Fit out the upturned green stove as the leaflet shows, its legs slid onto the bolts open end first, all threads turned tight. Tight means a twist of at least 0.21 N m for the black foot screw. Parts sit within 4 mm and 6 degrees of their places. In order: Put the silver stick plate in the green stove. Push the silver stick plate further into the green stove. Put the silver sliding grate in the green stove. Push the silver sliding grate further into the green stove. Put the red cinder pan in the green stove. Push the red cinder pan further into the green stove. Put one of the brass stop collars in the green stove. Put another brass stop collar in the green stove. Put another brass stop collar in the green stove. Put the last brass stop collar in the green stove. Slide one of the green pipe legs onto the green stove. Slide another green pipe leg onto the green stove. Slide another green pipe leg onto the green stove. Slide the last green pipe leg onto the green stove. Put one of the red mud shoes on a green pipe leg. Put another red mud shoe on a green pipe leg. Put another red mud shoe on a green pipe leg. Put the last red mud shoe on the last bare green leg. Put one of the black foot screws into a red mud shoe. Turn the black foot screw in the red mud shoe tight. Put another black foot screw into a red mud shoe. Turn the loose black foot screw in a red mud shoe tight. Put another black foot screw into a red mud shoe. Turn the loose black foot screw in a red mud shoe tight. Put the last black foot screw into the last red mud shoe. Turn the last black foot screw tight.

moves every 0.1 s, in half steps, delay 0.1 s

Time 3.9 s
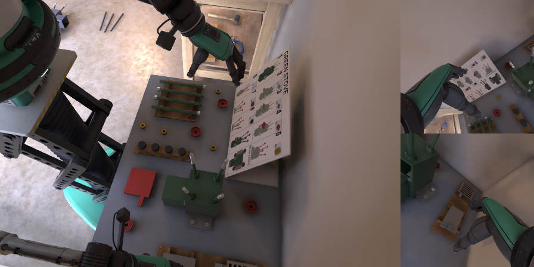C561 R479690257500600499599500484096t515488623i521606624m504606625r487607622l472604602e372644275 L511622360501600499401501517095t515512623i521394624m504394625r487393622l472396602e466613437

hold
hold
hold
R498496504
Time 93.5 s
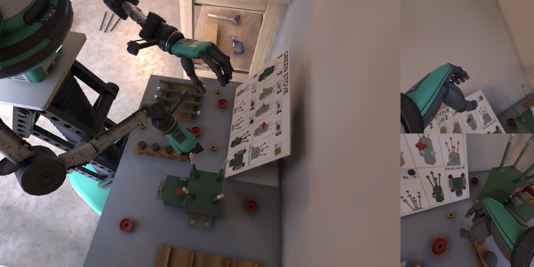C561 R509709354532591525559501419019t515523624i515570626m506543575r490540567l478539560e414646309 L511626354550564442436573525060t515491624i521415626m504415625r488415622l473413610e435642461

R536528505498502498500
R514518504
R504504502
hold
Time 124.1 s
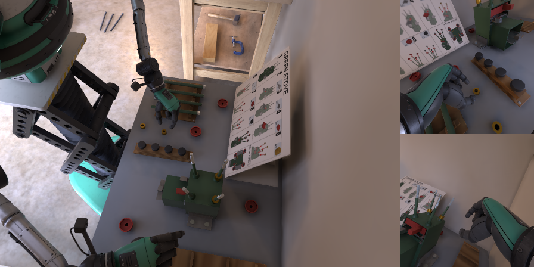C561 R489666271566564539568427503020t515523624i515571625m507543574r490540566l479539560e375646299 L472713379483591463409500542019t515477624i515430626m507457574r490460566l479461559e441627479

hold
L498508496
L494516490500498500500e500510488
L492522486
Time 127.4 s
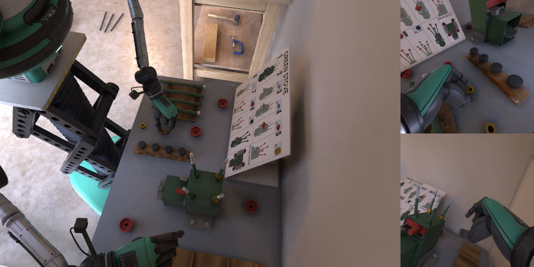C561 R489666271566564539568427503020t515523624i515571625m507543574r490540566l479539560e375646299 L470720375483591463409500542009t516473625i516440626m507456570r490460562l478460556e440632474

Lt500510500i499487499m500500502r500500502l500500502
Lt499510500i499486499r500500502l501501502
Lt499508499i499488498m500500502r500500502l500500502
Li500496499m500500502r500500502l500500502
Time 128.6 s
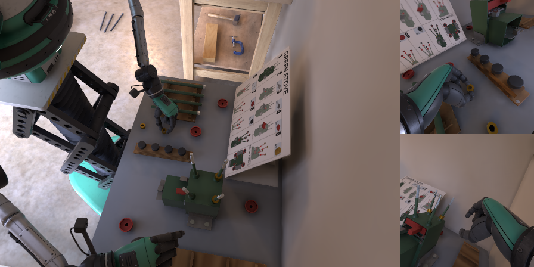C561 R489666271566564539568427503020t515523624i515571625m507543574r490540566l479539560e375646299 L471716377483591463409500542006t516467623i516436625m507456568r490460561l479460555e440629477

L506460516t500506501m500500499r500498499l500500499
L504474510500502500500t500505501i500498500m500500507r499499505l500501505
Lt500505501i500498501r500500507
Li500499500
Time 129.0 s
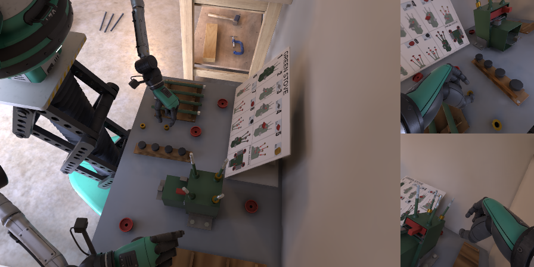C561 R489666271566564539568427503020t515523624i515571625m507543574r490540566l479539560e375646299 L471710379483591463409501542015t515475624i515431625m507457572r490459564l479461558e441626480

Lt500502500r500500502
L502500500
L504500502500508500500
L506500502500518500500
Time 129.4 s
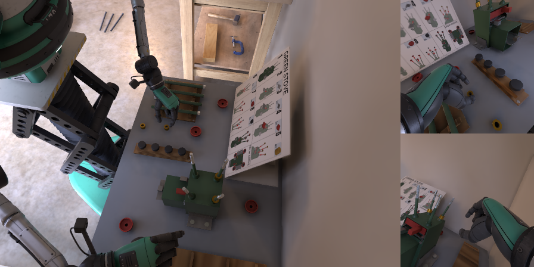C561 R489666271566564539568427503020t515523624i515571625m507543574r490540566l479539560e375646299 L472711379482591464411501546018t515477624i515430625m507456574r490459566l479461559e442625480

L508502502500526500500
L508504504500530502500
L508502504500532502500
L508502504500532500500
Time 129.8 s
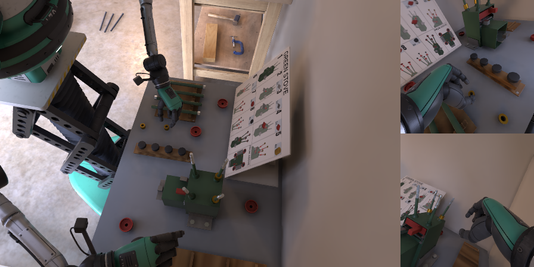C561 R489666271566564538568427503020t515523624i515571625m507543574r490540566l479539560e375646299 L473711380474591469424500565018t515477624i515430625m507456574r490459566l479461559e451619478

L508502504500532500500
L508502504500532502500
L510502504500528502500
L508502504500522500500
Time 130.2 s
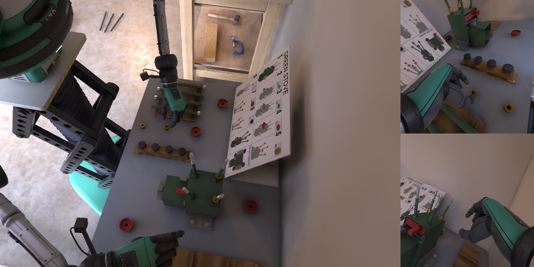C561 R489666271566564538568427503020t515523624i515571625m507543574r490540566l479539560e375646299 L475712382468591475438500578018t515477624i515430625m507456574r490459566l479461559e463609471

hold
L500500502
hold
hold
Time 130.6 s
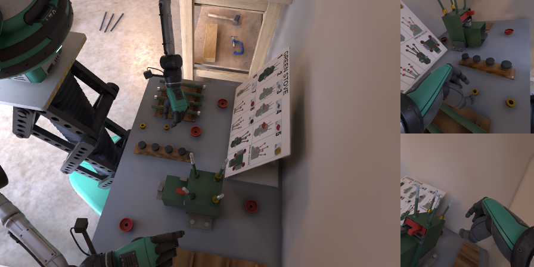C561 R489666271566564539568427503020t515523624i515571625m507543574r490540566l479539560e375646299 L475712382467591476442500581018t515477624i515430625m507456574r490459566l479461559e466607469

L496508498
L494518496
L492526496500502500500
L490528496
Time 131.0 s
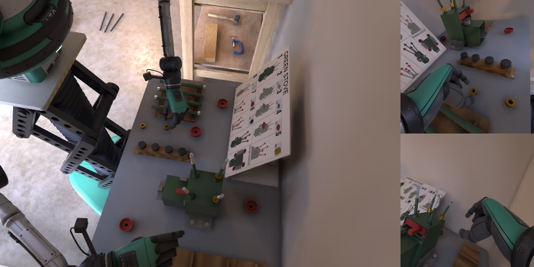C561 R489666271566564539568427503020t515523624i515571625m507543574r490540566l479539560e375646299 L474716382467591476442500582018t515477624i515430625m507456574r490459566l479461559e465610468

L490524496
L492518496
L496510498
hold
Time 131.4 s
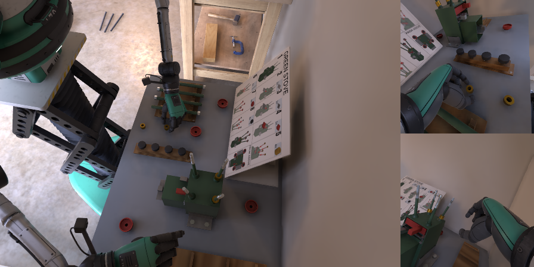C561 R489666271566564539568427503020t515523624i515571625m507543574r490540566l479539560e375646299 L472720381467591477443500582018t515477624i515430625m507456574r490459566l479461559e464614467

hold
Lt500497500i500501500
Lt500494500i500504500
hold
Lt500495500i500504500
Lt500495500i500504500
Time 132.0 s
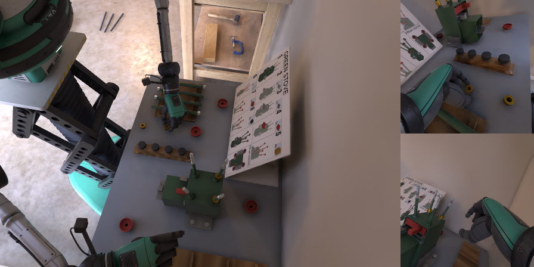C561 R489666271566564539568427503020t515523624i515571625m507543574r490540566l479539560e375646299 L472720381467591477443500582010t516471625i515434625m507456574r490459566l479461559e463614467

hold
Lt500495500i500504500
Lt499500500i500504500
Lt499495498i500504499
Lt500490497i501509497m500500497r500500497l500500498
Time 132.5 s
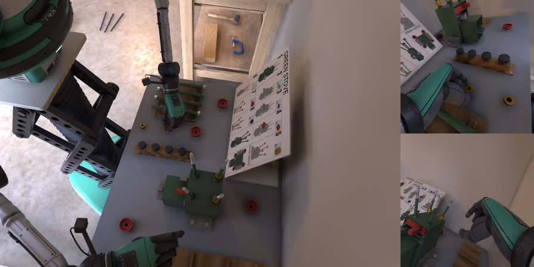C561 R489666271566564539568427503020t515523624i515571625m507543574r490540566l479539560e375646299 L472720381467591477443500582007t516469625i515437626m507456574r490459566l479461559e463614467

Lt501489497
Lt501494499i501504499m500500497r500500497l501500497
L500500500m500500497r500500497
Lm500500497l501499498
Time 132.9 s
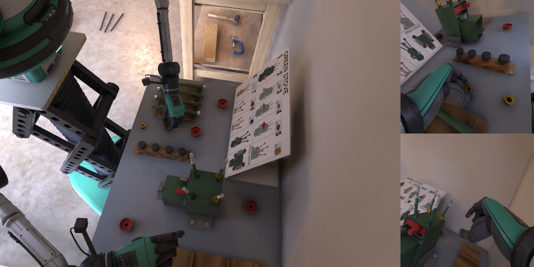C561 R489666271566564539568427503020t515523624i515571625m507543574r490540566l479539560e375646299 L472720381467591477443500582005t515467624i515437625m507456571r490459563l479461557e463614467

Lm500500497r500500497l500500498
hold
Lm500500497r500499498l500499498
hold
hold
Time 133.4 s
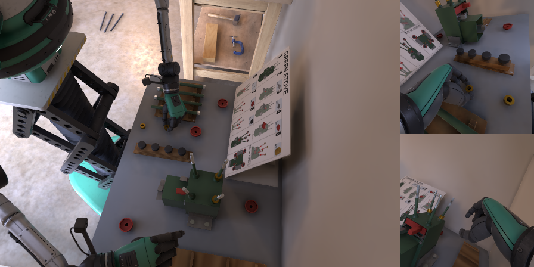C561 R489666271566564539568427503020t515523624i515571625m507543574r490540566l479539560e375646299 L472720381467591477443500582005t515467624i516437625m507456566r490459559l479460553e463614467

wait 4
Lt501494498i500506498m500499499r499499499l500499499
Lt501492498i501508498r499499498
Lm500499498l500499499
Ll500500499
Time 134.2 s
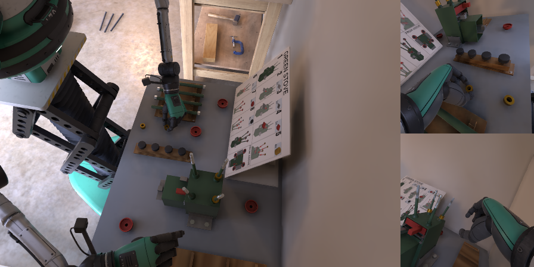C561 R489666271566564539568427503020t515523624i515571625m507543574r490540566l479539560e375646299 L472720381467591477443500582006t515467624i516437625m507455565r490458558l478458552e463614467

Lr500499499
hold
L500498500
L500482500
L502460496
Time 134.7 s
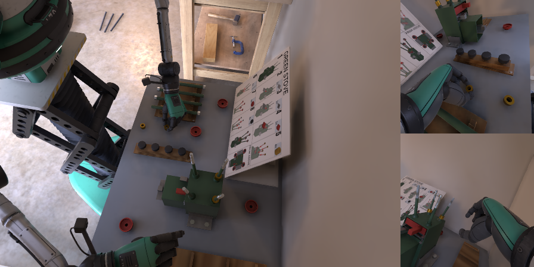C561 R489666271566564539568427503020t515523624i515571625m507543574r490540566l479539560e375646299 L472718381467591477443500582006t515467624i516437625m507455564r490457557l478459552e464613467

L509434482498498500500
L515416468498496500500
L523408447496492498500t502491497i501509497
L530408429494490496500t501489497i501511497r500500499e524466483
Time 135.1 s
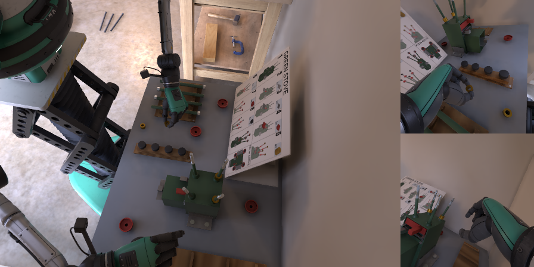C561 R489666271566564539568427503020t515523624i515571625m507543574r490540566l479539560e375646299 L476702374469591474440502580005t516467624i516437625m507455564r490457557l478459552e467604469

L534408421492490496500t501491498i501509498m500500499l500499499e527468473
L534406419492490496500t501489497i501510497e525470471
L534406421492490498500t501492498i501508498e523472469
L534406421492490496500e523472463
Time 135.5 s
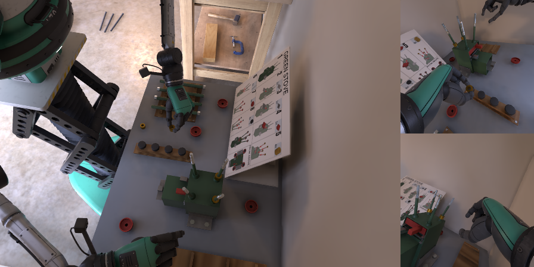C561 R489666271566564539568427503020t515523624i515571625m507543574r490540566l479539560e375646299 L483682356473590466434508574005t516467625i515437625m507455563r490457556l478458551e473597463

L532406421494488496500e521472461
L534406421494488496500e521472457
L534408423492490496500e521468451
L532410423492490496500e519470449
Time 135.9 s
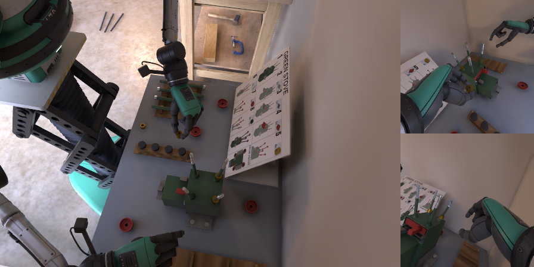C561 R489666271566564539568427503020t515523624i515571625m507543574r490540566l479539560e375646299 L491662339479589460428514568005t516467625i515437625m507455563r490457556l478458551e478590454

L534414421492488496500
L532430425494490496500
L523472449496494496500i502509497
L511512476498496498500i501508498
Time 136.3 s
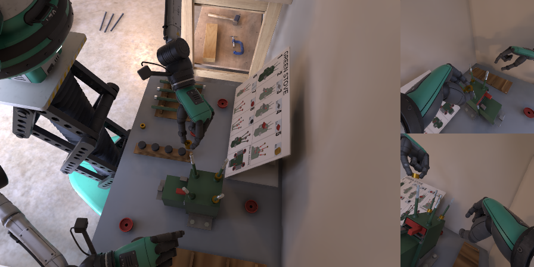C561 R489666271566564539568427503020t515523624i515571625m507543574r490540566l479539560e375646299 L498649323484588455424518562005t516467625i516437625m507455563r490457556l478458551e480587442

L506520494498498500500t501491497i502510497
L504508500t501492498i501508498
hold
L498500500
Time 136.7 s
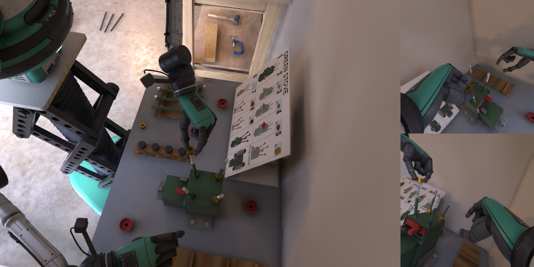C561 R489666271566564538568427503020t515523624i515571625m507543574r490540566l479539560e375646299 L498651323484587454424519562005t516467625i516437625m507455563r490457556l478458551e480589441

hold
hold
L500500502
L498504502
L498506502
